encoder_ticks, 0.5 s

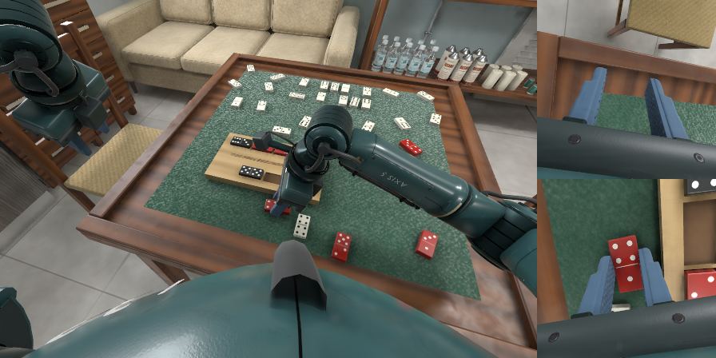R joints 53 22 -63 109 -116 91 -10, 390 12 23, 2 33 -95, 100 -9 -1, 26. L joints 112 71 -102 127 -103 98 132, 405 344 165, 27 31 -91, 95 -23 20, 41. Torso joints 256. Base. Head 5 50. Camera 106 7 444, 64 6 -77, 9 -100 0
2656,2294,1327,3292,729,3084,1934,26,3317,2853,890,3491,877,3169,3550,41,256,0,0,2048,2104,2620

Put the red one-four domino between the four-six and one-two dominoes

2669,2291,1364,3327,693,3130,2154,16,3317,2853,890,3490,877,3169,3550,41,256,0,0,2048,2103,2618
